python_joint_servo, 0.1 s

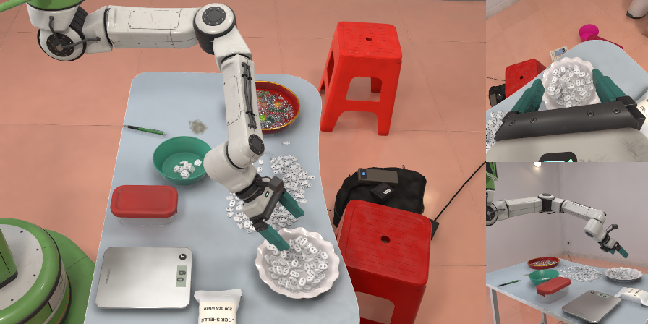R joints 45 98 108 88 -48 -57 96, 433 -668 154, 27 -69 -67, -93 -36 0, 94. Torso joints 308. Camera -227 -1106 1182, 52 46 -72, 70 -72 4
arm.servo_j([0.780, 1.705, 1.891, 1.529, -0.838, -0.990, 1.674])
arm.gripper.move(0.094)
torso.move(0.308)

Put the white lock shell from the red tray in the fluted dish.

finish()
